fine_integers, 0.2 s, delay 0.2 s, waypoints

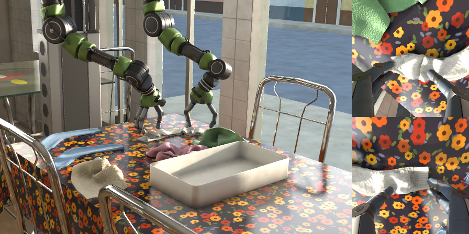R 395 107 824, 0 0 -100, 21 -98 0, 70, tips 0 -44 146, 12 43 146, -12 43 147. L 451 313 822, 0 0 -100, -63 -78 0, 70, tips 0 44 145, 12 -43 147, -12 -43 147. Base. Camera 2038 -905 1391, -79 55 -26, 56 83 2
39510,10727,82358,31214,3268,-53,7011,0,-4412,14560,1151,4299,14649,-1151,4318,14678,45078,31265,82236,-29599,10481,7,7000,0,4442,14550,1152,-4284,14688,-1151,-4253,14657,0,0,0

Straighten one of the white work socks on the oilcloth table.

39450,10283,83358,31221,3287,5,7030,0,-4395,14510,1151,4336,14674,-1152,4330,14670,45303,31596,83236,-29570,10503,-34,7060,0,4373,14525,1151,-4296,14680,-1152,-4264,14648,33,-4,-1
